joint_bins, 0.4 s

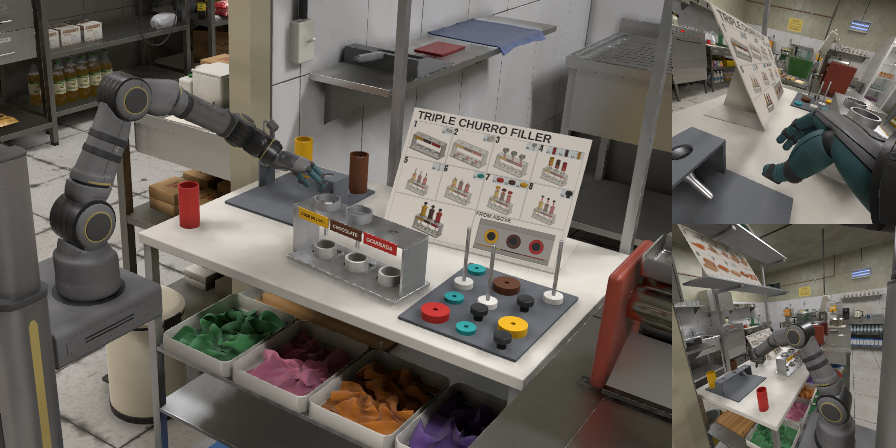R joints 5 19 -6 102 -70 41 141, 565 -203 101, 55 -17 -82, -5 -99 16, 32, tips 13 15 105, 17 61 106, 3 60 105. Torso joints 462. Base. Camera -1011 -1387 890, 74 53 -41, 59 -81 3

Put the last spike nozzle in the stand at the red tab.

118 174 140 83 126 163 144 70 128 129 128 128 128 128 128 128 128 128 128 128 128
